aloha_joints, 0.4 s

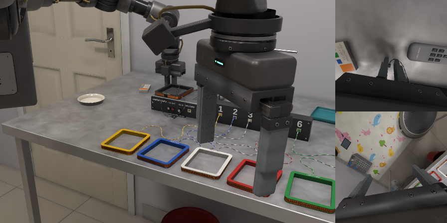R joints -2 117 4 128 -73 23 132, 340 -483 258, -1 0 -100, -1 100 0, 110. L joints 90 35 -117 61 -65 8 -22, 642 437 15, 6 4 -100, 63 -78 1, 16. Torso joints 798. Base. Camera 148 -772 444, 34 86 -37, 93 -37 1
[1.575, 0.610, -2.035, 1.063, -1.128, 0.136, -0.390, 0.14, -0.032, 2.045, 0.074, 2.232, -1.277, 0.401, 2.305, 1.00, 0.798, 0.000, 0.000, 0.000]

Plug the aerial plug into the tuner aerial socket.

[1.574, 0.616, -2.033, 1.075, -1.131, 0.131, -0.383, 0.14, -0.032, 2.044, 0.072, 2.232, -1.278, 0.401, 2.304, 1.00, 0.798, 0.000, 0.000, 0.000]
